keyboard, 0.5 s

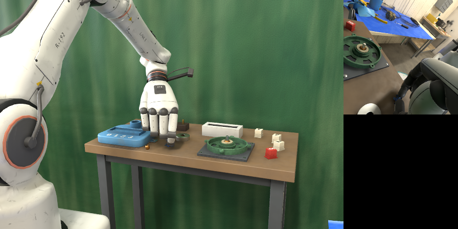R -17 307 868, 1 100 -4, 10 -4 -99, 0, tips 24 50 155, 26 78 157, 9 62 94, -14 58 83, -30 58 76. Camera 315, -1 24 97, 100 3 0

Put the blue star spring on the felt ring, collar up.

> d32 r55 s9 q5 middle 0 1 -1 ring 0 1 -1 little -1 1 -1
